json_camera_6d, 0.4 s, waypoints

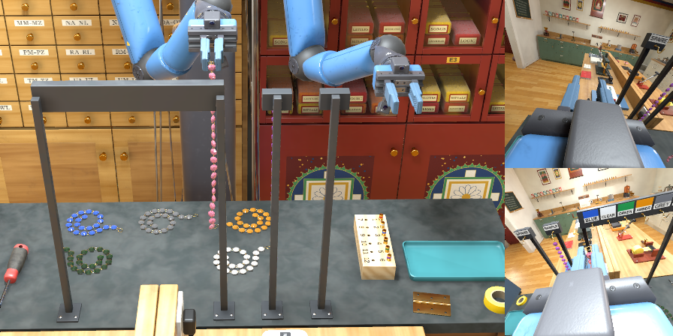R -77 -201 1591, 2 64 -77, -100 1 -2, 13. L 297 -122 1620, 3 57 -82, -100 1 -3, 34. Base. Camera 1213, 1 -82 -57
{"right": {"position": [-0.077, -0.201, 1.591], "rotation": [0.004, -0.772, -0.636, -1.000, 0.010, -0.018], "gripper": 0.013}, "left": {"position": [0.297, -0.122, 1.620], "rotation": [0.005, -0.824, -0.567, -1.000, 0.012, -0.027], "gripper": 0.034}, "base": [0.000, 0.000, 0.000]}

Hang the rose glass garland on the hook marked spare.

{"right": {"position": [0.071, -0.184, 1.563], "rotation": [0.006, -0.825, -0.565, -1.000, 0.009, -0.025], "gripper": 0.011}, "left": {"position": [0.297, -0.122, 1.620], "rotation": [0.006, -0.824, -0.567, -1.000, 0.011, -0.026], "gripper": 0.034}, "base": [0.000, 0.000, 0.000]}
